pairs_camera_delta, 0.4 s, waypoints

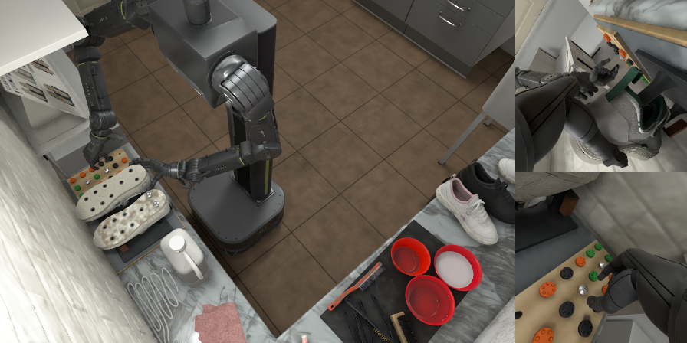R -597 -28 1391, 0 49 87, -66 66 -36, 18, tips 12 18 104, 13 60 105, 5 37 62, -8 34 55, -18 33 50. L -423 25 1299, -78 50 -36, 62 68 -39, 81, tips 13 18 99, 17 -97 100, 4 -98 101, -10 -98 98, -24 -96 80. Base. Camera 1271, 0 -49 -87

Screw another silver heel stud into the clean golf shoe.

R: position x=+0 y=+0 z=+0 grip=+1 thumb thumb_x=+0 thumb_y=+0 thumb_z=+0 index index_x=+0 index_y=-1 index_z=+0 middle middle_x=+0 middle_y=-1 middle_z=-1 little little_x=+1 little_y=+0 little_z=+0 | L: position x=-5 y=+3 z=-3 rotation rx=+0.1 ry=+0.2 rz=+0.0 thumb thumb_x=+0 thumb_y=+0 thumb_z=+0 index index_x=+0 index_y=+1 index_z=+0 ring ring_x=+0 ring_y=+0 ring_z=+0 little little_x=+0 little_y=+0 little_z=+0 | base forward=+0 left=+0 turn_left=+0.0
